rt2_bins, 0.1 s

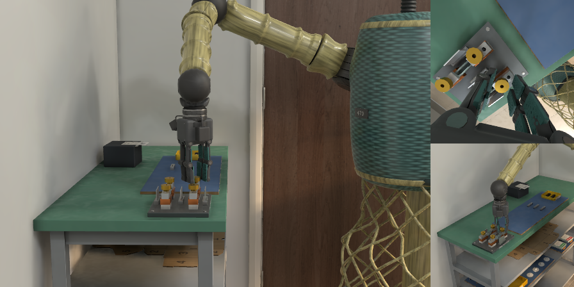R 713 0 77, -1 -1 -100, -99 -17 1, 33. Camera 1219 1398 394, -37 -92 -16, -93 37 0

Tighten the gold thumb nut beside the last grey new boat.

0 128 128 128 129 128 168 179
